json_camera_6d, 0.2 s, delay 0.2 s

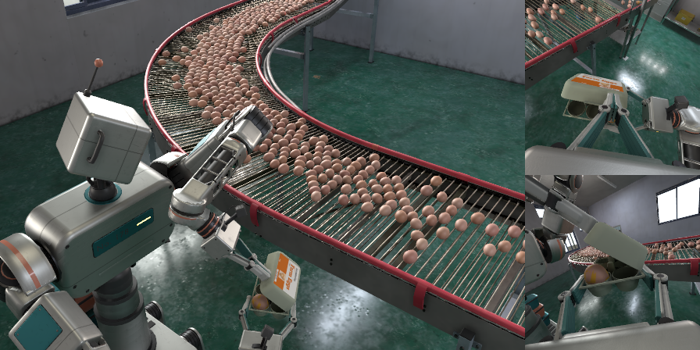R 22 343 1387, 18 -52 84, 98 11 -14, 105. L 2 250 1339, 70 66 28, -17 53 -83, 0. Camera 2061, -2 -84 -53
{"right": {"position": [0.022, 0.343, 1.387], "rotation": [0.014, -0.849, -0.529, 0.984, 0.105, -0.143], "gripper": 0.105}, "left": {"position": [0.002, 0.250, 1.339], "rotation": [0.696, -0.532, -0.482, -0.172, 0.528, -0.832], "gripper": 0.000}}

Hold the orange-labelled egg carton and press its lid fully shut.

{"right": {"position": [0.019, 0.338, 1.386], "rotation": [-0.008, -0.845, -0.534, 0.986, 0.083, -0.146], "gripper": 0.099}, "left": {"position": [-0.024, 0.283, 1.366], "rotation": [0.619, -0.598, -0.509, -0.165, 0.535, -0.829], "gripper": 0.000}}
